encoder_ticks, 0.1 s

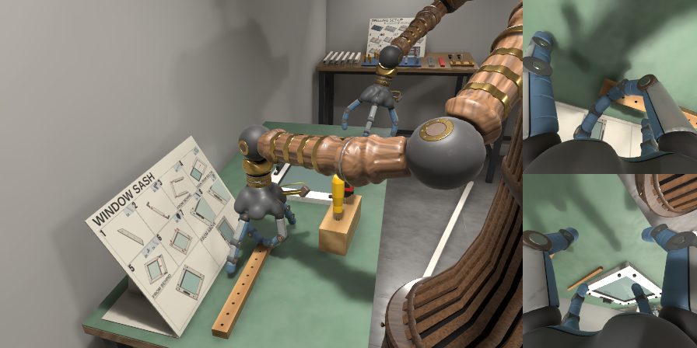R joints 89 81 -132 138 44 -54 -22, 408 -311 80, 23 20 -95, 6 97 22, 149, tips 0 -84 179, 85 0 179, 0 84 179, -84 0 179. L joints 60 63 -101 91 62 -81 9, 663 357 25, 0 1 -100, -89 45 0, 2, tips 0 11 162, 124 0 173, 0 -11 162, -122 0 174. Torso joints 467. Base. Camera 442 1147 653, 23 -86 -46, -97 -23 -6
3066,2973,545,3623,2545,1433,1794,149,0,-84,179,85,0,179,0,84,179,-84,0,179,2736,2762,902,3088,2752,1124,2149,2,0,11,162,124,0,173,0,-11,162,-122,0,174,467,0,0,2048

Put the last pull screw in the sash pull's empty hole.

3066,2972,544,3623,2545,1433,1794,149,0,-84,179,85,0,179,0,85,179,-84,0,179,2736,2762,902,3088,2752,1124,2149,0,0,8,160,122,0,174,0,-8,159,-121,0,175,467,0,0,2048
